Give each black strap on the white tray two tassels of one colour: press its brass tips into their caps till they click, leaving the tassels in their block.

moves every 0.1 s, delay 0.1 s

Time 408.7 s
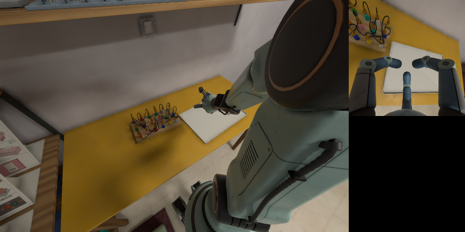C549 R538616373478569569595499531026t500479633i518511633m482511633e534509274 E466549

hold
hold
hold
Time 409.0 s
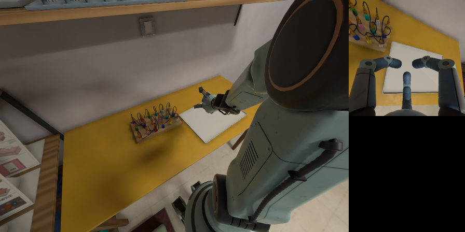C549 R538616373478569569595499531026t500479633i518511633m482511633e534509274 E466549

done
